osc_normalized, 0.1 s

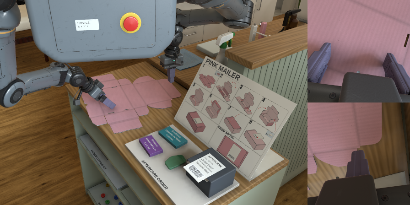R 451 -276 100, 0 0 -100, 27 -96 0, 0. L 433 26 21, 26 -55 -79, -91 -42 0, 94. Base. Camera -750 -5 801, 82 -13 -56, -15 -99 1

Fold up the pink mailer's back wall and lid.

[0.000, 0.000, 0.000, 0.000, 0.000, 0.000, 0.99, 0.056, 0.028, 0.000, 0.000, 0.000, 0.000, -1.00, 0.000, 0.000, 0.000]
